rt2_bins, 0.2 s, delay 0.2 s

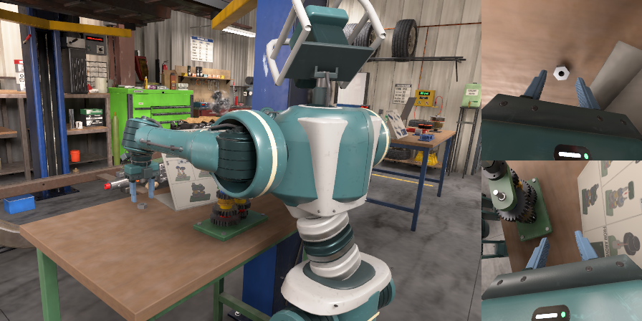R 460 -147 1018, -5 57 -82, 100 9 1, 51. L 625 176 902, 1 0 -100, 9 -100 1, 57. Base. Camera -451 655 1305, 74 -64 -22, -65 -76 4

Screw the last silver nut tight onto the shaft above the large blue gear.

0 128 128 128 128 128 128 136 128 128 119 128 128 117 124 128 128 128
